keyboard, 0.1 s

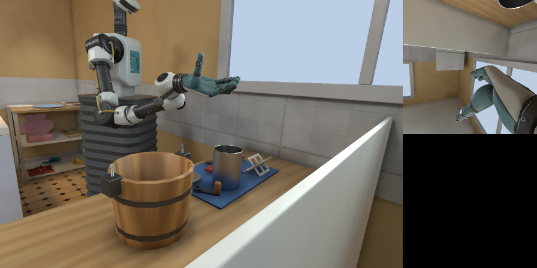R 43 -30 640, 41 -60 -68, 81 58 -2, 96, tips 15 -12 123, 21 106 124, 4 106 125, -13 107 122, -28 104 102. Base. Camera 366, 1 23 97, 100 -4 0

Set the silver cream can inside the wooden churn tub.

> a2 f18 s7 i9 l2
